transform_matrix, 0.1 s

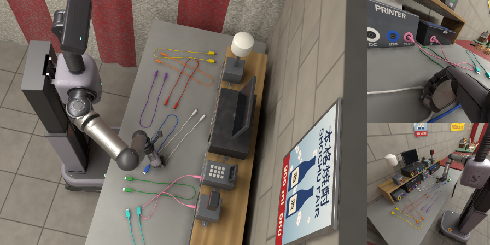R 420 -239 -2, 48 12 -87, 24 -97 0, 0, tips 15 31 90, 16 42 92, 5 38 53, -9 36 46. Base. Camera 385 -857 1816, 7 42 -91, 100 0 7
matrix: 0.845 0.242 0.477 0.420 0.212 -0.970 0.116 -0.239 0.491 0.004 -0.871 -0.002; gripper: 0.000; thumb: 0.015 0.031 0.090; index: 0.016 0.042 0.092; middle: 0.005 0.038 0.053; ring: -0.009 0.036 0.046
base: 0.000 0.000 0.000

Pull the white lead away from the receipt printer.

matrix: 0.847 0.242 0.473 0.418 0.212 -0.970 0.116 -0.240 0.487 0.002 -0.873 0.034; thumb: 0.015 0.033 0.088; index: 0.016 0.042 0.089; middle: 0.005 0.037 0.057; ring: -0.008 0.035 0.049
